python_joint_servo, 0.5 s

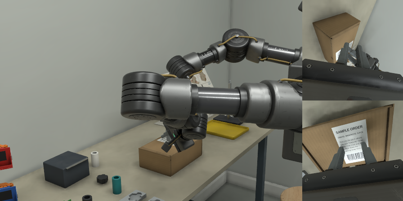R joints 106 -13 -125 60 -63 33 -13, 594 21 100, 0 0 -100, -2 -100 0, 44. L joints 103 45 -127 136 -11 -56 39, 529 161 146, 76 -39 -52, 55 -2 83, 20. Torso joints 675. Base. Camera -123 1111 607, 58 -77 -27, -80 -60 -3
right.servo_j([1.858, -0.234, -2.187, 1.045, -1.094, 0.571, -0.221])
right.gripper.move(0.044)
left.servo_j([1.798, 0.789, -2.213, 2.380, -0.197, -0.969, 0.679])
left.gripper.move(0.020)
torso.move(0.675)
base.move(0.000, 0.000, 0.000)

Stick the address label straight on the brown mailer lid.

right.servo_j([1.845, -0.227, -2.180, 1.065, -1.088, 0.550, -0.207])
left.servo_j([1.854, 0.963, -2.144, 2.346, -0.388, -0.751, 0.729])
left.gripper.move(0.060)
base.move(0.000, 0.000, -0.001)
